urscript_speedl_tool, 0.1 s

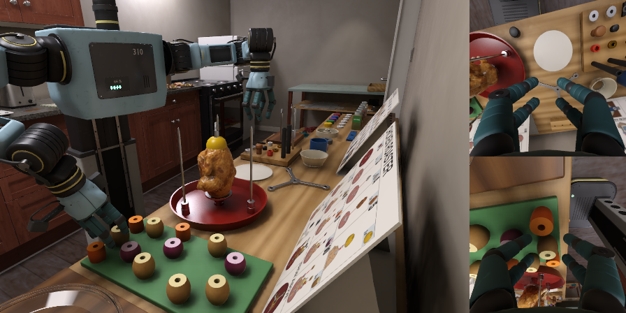R -273 341 493, 22 93 30, -80 0 60, 46, tips 18 -31 131, 19 31 131, -19 31 131, -19 -31 131. L 76 176 870, 0 100 0, 65 0 76, 27, tips 18 21 131, 19 -22 131, -19 -21 131, -19 21 131. Base. Camera 1197, -1 34 94, 100 2 0

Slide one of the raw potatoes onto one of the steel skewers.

speedl(in_tool([0.009, -0.005, 0.018, 0.00, 0.00, 0.00]), a=5) # right
rq_move(151) # right
set_thumb([0.000, 0.000, 0.000]) # right
set_index([0.000, 0.000, 0.000]) # right
set_middle([0.000, 0.000, 0.000]) # right
set_ring([0.000, 0.000, 0.000]) # right
speedl(in_tool([0.000, 0.000, 0.000, 0.00, 0.00, 0.00]), a=5) # left
rq_move(195) # left
set_thumb([0.000, 0.000, 0.000]) # left
set_index([0.000, 0.000, 0.000]) # left
set_middle([0.000, 0.000, 0.000]) # left
set_ring([0.000, 0.000, 0.000]) # left
set_base([0.000, 0.000, 0.00])
